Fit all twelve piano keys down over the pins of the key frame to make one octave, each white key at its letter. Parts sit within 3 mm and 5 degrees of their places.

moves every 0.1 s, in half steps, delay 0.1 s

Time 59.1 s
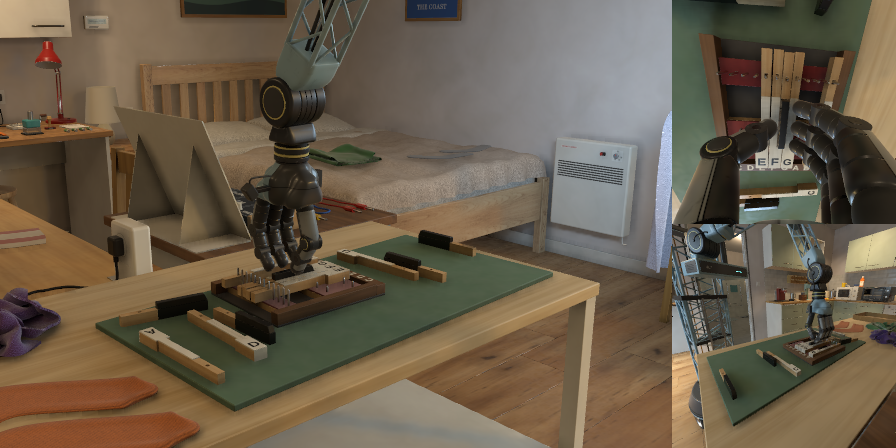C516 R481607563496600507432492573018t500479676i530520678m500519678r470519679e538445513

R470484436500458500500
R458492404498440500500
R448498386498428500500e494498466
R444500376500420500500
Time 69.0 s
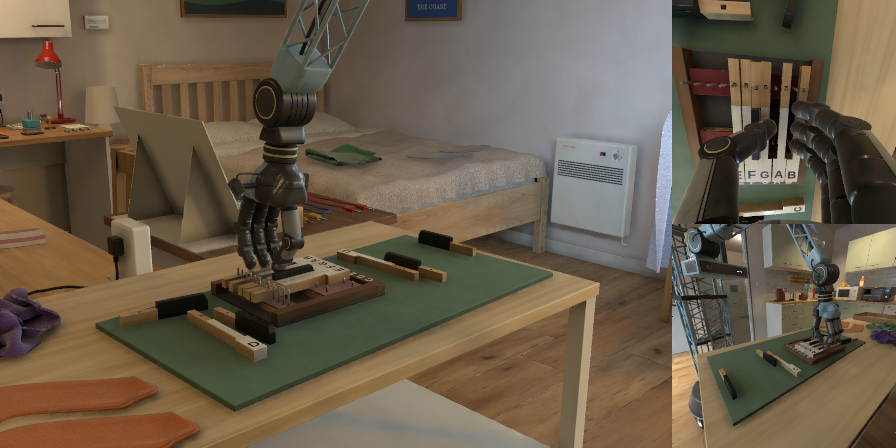C516 R473610570489599501435492575019t500477676i530519678m500520679r470520679e539451525

R500488500
R502480502500498502500r500500499
R510476504502492502500i500501500m500499499r500500499
R532476514504476502500
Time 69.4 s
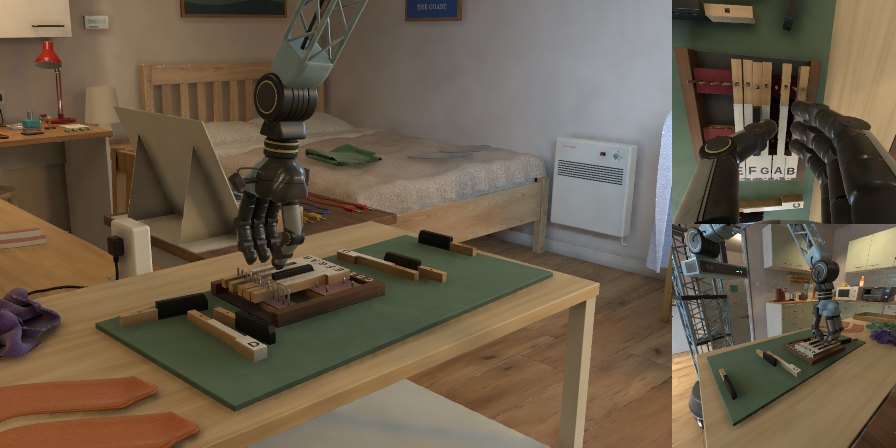C516 R474606570488599501433491574018t500478676i530518678m500519678r470519678e541447525

R556484526506460502500
R574492534506448504500
R582498538506442506500r500499500
R582498536504442508500
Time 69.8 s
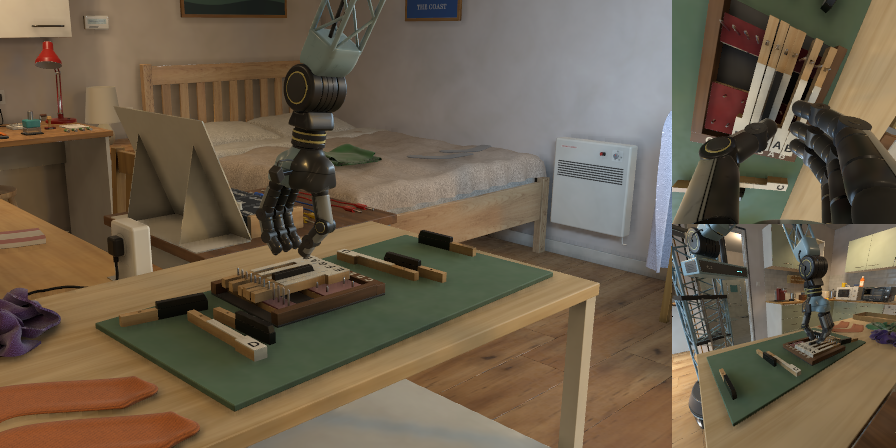C516 R488604577485599501411486544017t500478676i530519678m500518678r470519678e550438540

R576498534504446508500
R574500532504448506500e568482590
R570500532502448506500e568486582
R572500532500448508500e572492582
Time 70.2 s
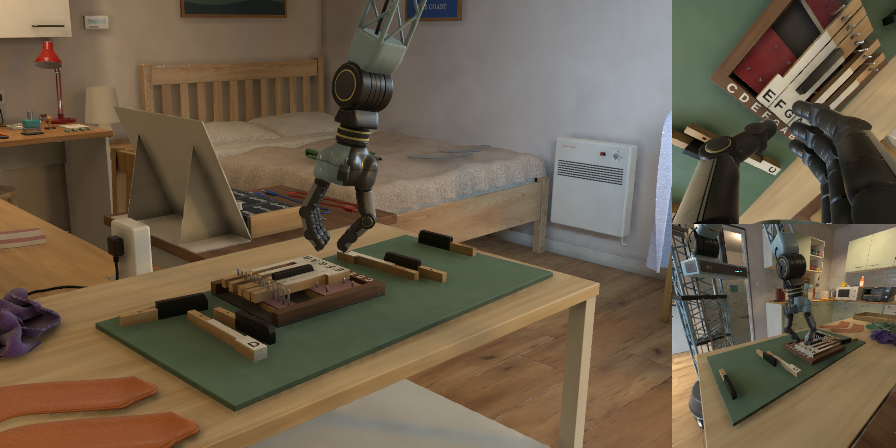C516 R504604583480598497402480505017t500478676i530519678m500518678r470519678e565433560

R574500534500448508500e576498584
R574502534500446508500e578500580
R574508534500446508500e580510580
R574516534498446508500e588522584
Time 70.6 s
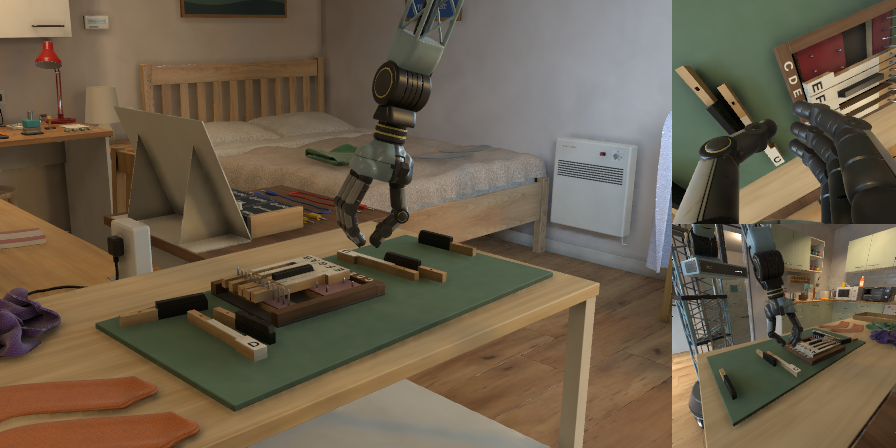C516 R520604590477597490410475466017t500478676i530519678m500518678r470519678e582433577

R572518536496448508500e588530580
R566522532496454508500
R552520524498462506500
R534514514498476504500
